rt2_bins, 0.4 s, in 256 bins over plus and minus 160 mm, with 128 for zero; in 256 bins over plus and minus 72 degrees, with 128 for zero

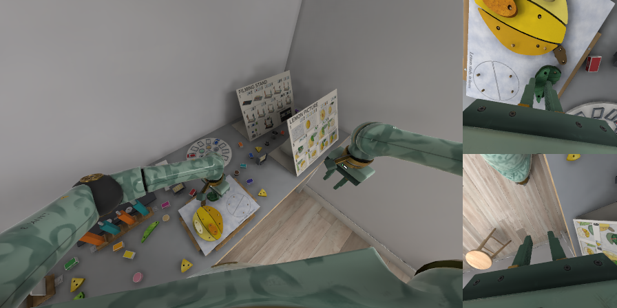R 334 -399 192, 0 -1 -100, 93 36 -1, 32. L 414 9 50, 0 0 -100, 75 66 0, 19. Base. Head -8 50. Camera 113 -11 667, 64 -9 -77, -14 -99 0

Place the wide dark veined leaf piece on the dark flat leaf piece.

0 128 128 128 128 128 128 182 129 127 125 128 128 128 236 128 128 128 128 128
